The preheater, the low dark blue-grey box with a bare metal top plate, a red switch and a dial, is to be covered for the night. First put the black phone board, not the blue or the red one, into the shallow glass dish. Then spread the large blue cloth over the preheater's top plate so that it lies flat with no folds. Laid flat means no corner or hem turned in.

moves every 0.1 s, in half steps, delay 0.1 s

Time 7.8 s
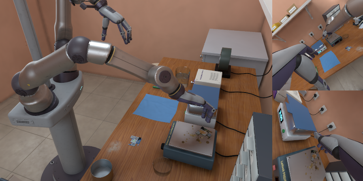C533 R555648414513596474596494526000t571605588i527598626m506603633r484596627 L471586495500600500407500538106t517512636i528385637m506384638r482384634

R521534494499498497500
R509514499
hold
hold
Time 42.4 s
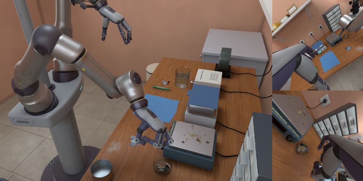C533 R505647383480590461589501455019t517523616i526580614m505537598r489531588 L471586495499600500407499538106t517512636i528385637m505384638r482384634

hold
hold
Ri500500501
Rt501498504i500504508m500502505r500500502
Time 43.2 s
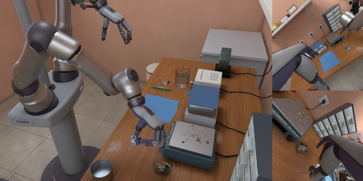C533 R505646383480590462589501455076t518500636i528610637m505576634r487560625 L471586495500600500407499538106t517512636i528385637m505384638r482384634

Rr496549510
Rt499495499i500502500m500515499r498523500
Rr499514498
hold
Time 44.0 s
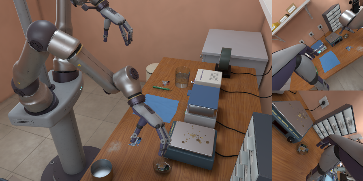C533 R505644386481591464590502456093t517497637i527605638m506608638r483606634 L475590495499600500408499540095t517504637i528393639m505392638r483392634

R515474562512494496500t500510500i499490500m500488500r501488500 L564562496500508500500t500489500i499509499m500512500r501512500
R519486571512494496500t500511500i499489500m500488500r501489500 L568568497500510500500t500489500i499509500m500512500r501512500
R519496576512492496500t500513500i499490500m500488500r501489500 L568568497498510499500t500487500i499510500m500512500r501512500
R521502578512492496500t500511500i499490500m500488500r501488500 L570568498499510497500t500488500i499511500m500512500r501512500
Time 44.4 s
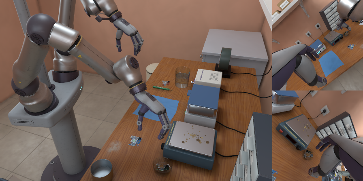C533 R509640401486595471592502461063t517512637i526591638m505592638r485592634 L489604494499600500411499546066t517489637i526406638m506408638r485408634

R519506576512492496500t500510500i499489500m500488500r501488500 L571568496501510498500t500490500i499510500m500512500r501512500
R521510576514492496500t500504500i499494500m500497500r500495500 L571570496501510498500t500491500i499511500m500505500r500505500
R519514576514492496500t500507499i500495499m500497499r500496500 L569566495499510497500t500498500i499506500m500505500r500505500
R519516576512492496500t500499500i500496500m500497500 L570566498498510499500t500497500i500505500
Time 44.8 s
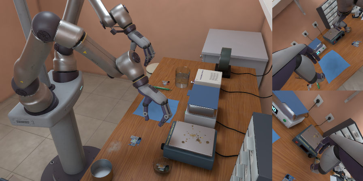C533 R514642419490597480594502467045t517521637i525581638m505584638r485582634 L504619494499600501415499553043t517478637i525419638m506418638r485418634

R518522573512492496500t500503500i500497500m500495500 L571566496500510500500t500499500m500501500
R521526572512494496500t501511498i499493499m500497499 L572566498501510498500t500491498i499507498m500502499
R521528572512494496500t500502500i500499500m500499500 L573566497499508497500t500498500i500502500m500501500
R520528574512492496500t500499500i500501500 L572566498499508497500i500499500
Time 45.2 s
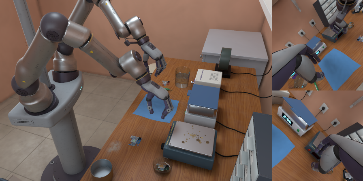C533 R518647435494599487596502472032t517528636i525576638m506579637r486580634 L519634493499600500419499558034t517473636i525424637m505421637r486421634

R519528571512492496500t499496501 L571566496500510500500
R520530568512494496500 L571566496500510500500
R520536559509494497500 L567568495501510498500
R518542548508494496500 L555568493501510498500
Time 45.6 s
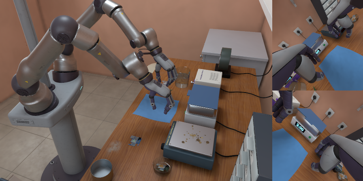C533 R522654450497600495597501477038t516524637i525578638m506579638r486580634 L534649492499600500423499564038t517476637i525422638m506421638r486421634

R517548537508496496500 L540570486501508498500
R517552526507498498500 L523568480501506498500
R517552518504498499500 L511564478
R513544513503498499500 L504554480498502499500
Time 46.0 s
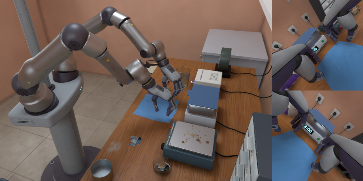C533 R526665456499600499598501479038t516524637i525578638m506579638r486580634 L540663488500600500426500568038t517476637i525422638m505421638r486421634

R511534510503498499500 L501546484498504499500
R506518506 L501524490
hold
R500500500501500498500
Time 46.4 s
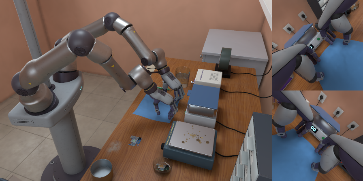C533 R527670458499600500598501480038t516524637i525578638m506579638r486580634 L540670486500600500428500569038t517476637i525422638m505421638r486421634

hold
hold
L500502500
R501506498 L499508502
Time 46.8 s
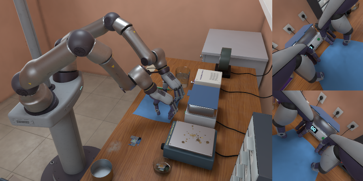C533 R527670458500600500598500480038t516524637i525578638m505579638r486580634 L540670486500600500428500569038t517476637i525422638m506421638r486421634

R503514499 L499516502
R502518501 L499518502
R500518500 L500516500
R500514500 L498514499
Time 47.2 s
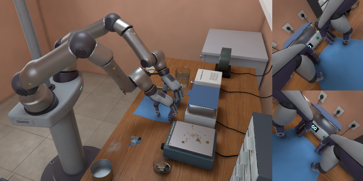C533 R528673458500600500598500480038t517524637i525578638m505579638r486580634 L540672486500600500427500569038t517476637i525422638m505421638r486421634

L498512499
R500510500 L500510500
Rt500501500
R500508500 L500510500500500500500m500499500
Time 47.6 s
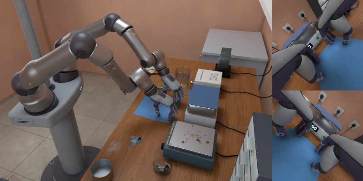C533 R528673458499600501598501480038t516524637i525578638m505579638r486580634 L540672486500600500427500569038t516476637i525422638m505422638r486421634

hold
hold
Rt500503500i500497500m500497500r500496500 Lt500497500i500503500m500502500r500503500
R500508500500500500500t500505500i500495500m500495500r501494500 L500508500t500495500i500505500m500504500r500505500
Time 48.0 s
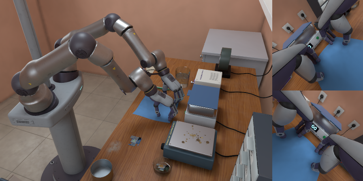C533 R528673458499600501598501480038t517524637i525577638m506578638r486579634 L540672486500600500427500569037t516476637i525422638m506422638r486421634

R500508500499500502500i500495500m500495500r501494500 L500508500501500503500m500504500r500505500
Rt500505500i500495500m500495500r501494500 Lt500494500i500505500m500505500r500505500
R500506500500500500500t500505500i500495500m500495500r501494500 L500508500500500500500t500494500i500505500m500504500r500505500
Rt500505500i500495500m500495500r501494500 Lt500495500i500505500m500504500r500505500
